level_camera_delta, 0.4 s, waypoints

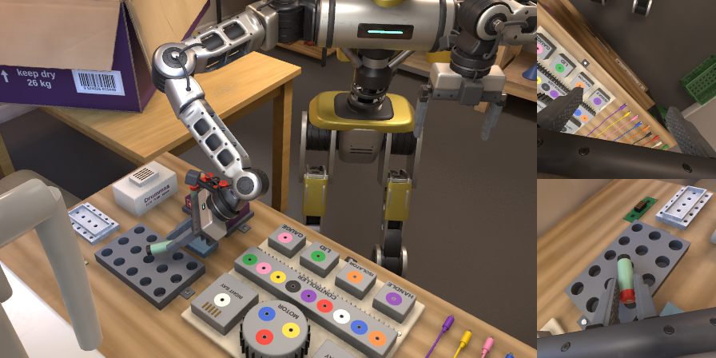R -191 728 720, -77 62 -14, -18 0 98, 20. L 334 475 750, 0 100 0, 100 0 -7, 110. Base. Camera 797, 0 62 79, 100 -1 0

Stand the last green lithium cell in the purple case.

R521480507513462466491 L500500500 B500500500
